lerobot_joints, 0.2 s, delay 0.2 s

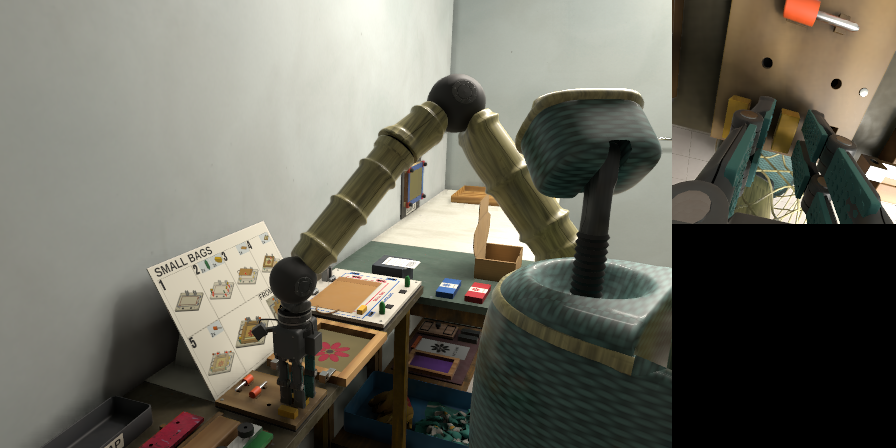R joints 145 -3 54 115 -36 -47 58, 493 188 23, -1 -1 -100, 30 -95 1, 27. Torso joints 461. Camera -181 784 595, 67 -70 -25, -72 -69 -1
{"j1.pos": 144.9, "j2.pos": -3.2, "j3.pos": 53.7, "j4.pos": 114.9, "j5.pos": -36.3, "j6.pos": -47.3, "j7.pos": 58.2, "grip.pos": 24, "t1.pos": 461.4}

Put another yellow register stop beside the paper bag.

{"j1.pos": 144.8, "j2.pos": -3.4, "j3.pos": 53.4, "j4.pos": 115.0, "j5.pos": -36.4, "j6.pos": -46.9, "j7.pos": 58.2, "grip.pos": 0, "t1.pos": 461.4}
